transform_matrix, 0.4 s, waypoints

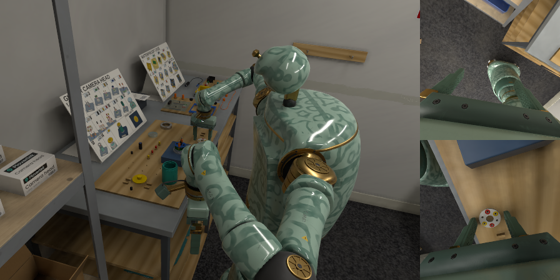R 320 -429 883, -1 -1 -100, 96 -29 0, 60. L 341 271 1021, 0 0 -100, -1 -100 0, 110. Base. Camera 359 801 1586, -5 -87 -50, -100 2 8
right matrix: 0.290 0.957 -0.007 0.320 0.957 -0.290 -0.010 -0.429 -0.011 -0.004 -1.000 0.883; gripper: 0.060
left matrix: 1.000 -0.009 0.004 0.341 -0.009 -1.000 -0.002 0.271 0.004 0.002 -1.000 1.021; gripper: 0.110
base: 0.000 0.000 0.000

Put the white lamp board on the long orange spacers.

right matrix: 0.291 0.957 -0.006 0.319 0.957 -0.291 -0.002 -0.429 -0.003 -0.006 -1.000 0.883; gripper: 0.039
left matrix: 1.000 -0.001 0.000 0.341 -0.001 -1.000 0.000 0.271 0.000 0.000 -1.000 1.021
